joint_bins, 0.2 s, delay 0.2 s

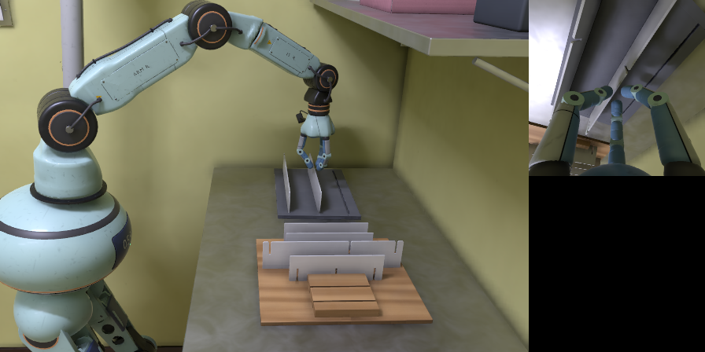R joints -22 47 67 -3 59 26, 582 238 94, 2 0 -100, 100 -3 2, 15, tips 0 -16 147, 14 8 147, -13 8 147. Torso joints 303. Base. Camera 369 -1043 596, 5 92 -39, 100 -4 2

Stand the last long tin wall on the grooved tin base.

139 117 142 129 125 150 28 128 128 128 128 128 128 128 128 128 128 128 128 128
